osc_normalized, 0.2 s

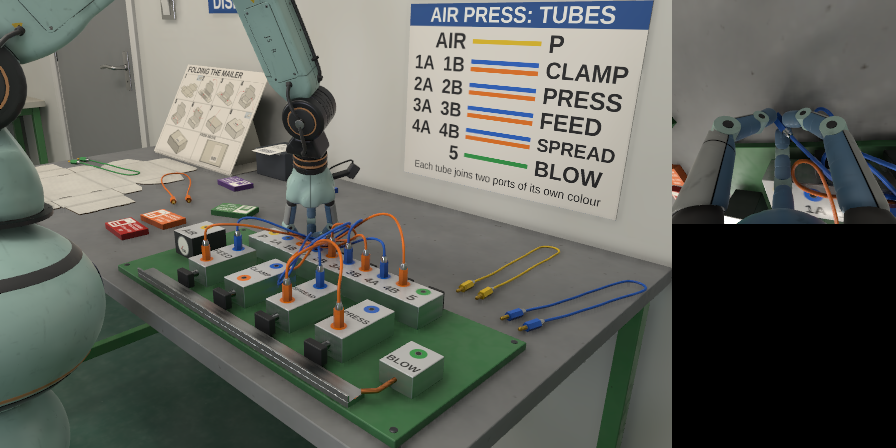R 448 -171 14, 22 16 -96, -78 -56 -28, 12, tips 0 -18 147, 9 1 143, -13 5 145. Base. Camera -382 -778 406, 78 52 -34, 55 -83 0

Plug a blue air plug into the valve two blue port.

[0.000, 0.000, 0.081, 0.000, 0.000, 0.000, 1.00, 0.000, 0.000, 0.000, 0.000, 0.000, 0.000, 0.000, 0.000, 0.000, 0.000, 0.000, 0.000]
